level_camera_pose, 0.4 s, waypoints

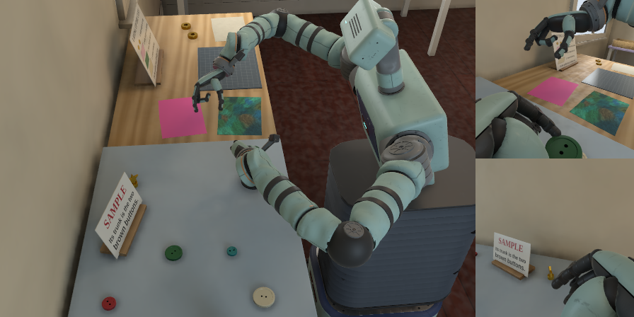R -90 812 1111, 8 67 -74, -99 0 -11, 37, tips 13 5 105, 13 73 106, 5 36 62. L 34 873 998, 44 62 65, 83 0 -56, 21, tips 13 -16 104, 12 -61 105, 5 -37 53. Base. Camera 994, -1 67 74, 100 1 0
R477703528508567426401500489037t500500500i500500500m500500500 L508718500544562565583500444021t500500500i500500500m500500500 B500500500

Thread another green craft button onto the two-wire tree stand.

L508720500544562565583500444005t501487497i502514497
